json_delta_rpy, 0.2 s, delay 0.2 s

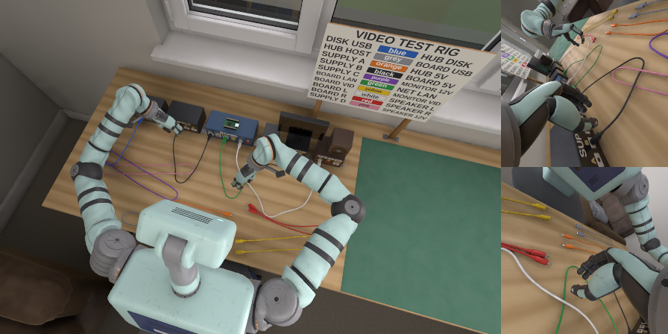R 478 -36 833, 3 2 -100, -71 71 -1, 20, tips 13 23 105, 20 55 105, 5 56 105. L 596 279 850, 6 -1 -100, 2 100 0, 20, tips 13 -23 105, 20 -56 105, 5 -56 106. Base. Camera 169 -156 1792, 36 11 -93, 27 -96 -1

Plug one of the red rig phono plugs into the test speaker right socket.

{"right": {"position": {"x": -21.4, "y": -14.8, "z": -2.6}, "rotation": {"roll": -0.2, "pitch": 0.2, "yaw": 7.8}}, "left": {"grip": 0.26}}
